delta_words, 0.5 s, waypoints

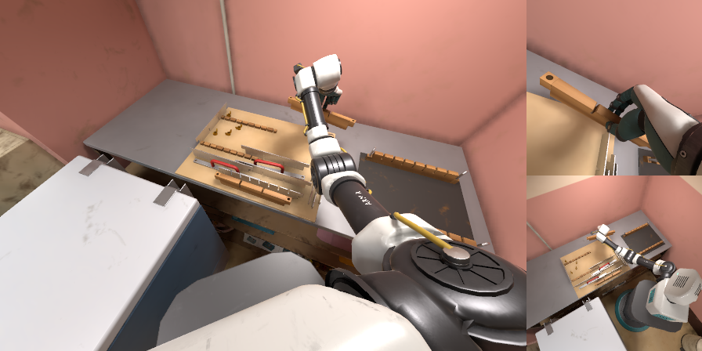R 235 466 660, 0 100 0, 56 0 83, 13, tips 15 32 124, 24 60 125, 6 60 125, -10 42 56, -22 42 51. Base. Head -19 53. Camera 609, 1 82 58, 100 -1 0

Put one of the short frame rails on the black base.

R left 2 up 1 near 1 tipaway 0 close 13t502520492i498490496m500491496r500499501l500500500 B448518354
